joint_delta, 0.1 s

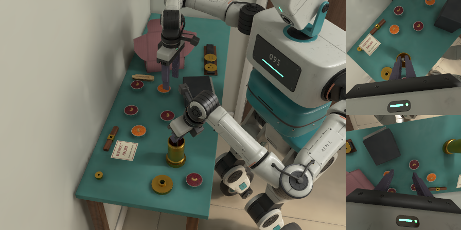R joints 88 66 -74 125 -83 102 -66, 360 -278 150, 0 0 -100, 82 57 0, 67. L joints 70 18 -61 97 -104 89 -10, 467 -39 127, 7 -42 -91, -99 -16 0, 12. Torso joints 317. Base. Camera 859 625 1025, -34 -61 -72, -88 48 1

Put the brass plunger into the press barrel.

R500499500500500500500500 L499500499500499499499518 B500500500
